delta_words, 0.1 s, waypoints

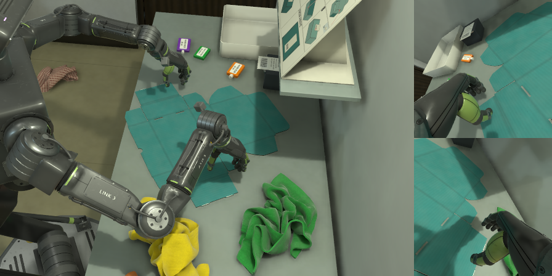R 99 1145 942, -21 97 -10, 88 23 42, 72, tips 15 3 125, 21 91 125, 4 91 125, -12 92 122, -27 93 108. L -65 1171 1338, -10 99 -5, -90 -11 -42, 44, tips 16 -20 124, 21 -77 125, 4 -81 125, -12 -81 122, -28 -83 109. Base. Camera 2028, 3 74 68, 100 -4 0

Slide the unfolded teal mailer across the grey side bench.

R right 7 down 17 away 15 tipaway 0 close 1t500500500i500499500m500500500r500501500l500500500 L away 1 tipaway 0 open 9t500508501i500497500m500501500r500500500l500500500 B500500500
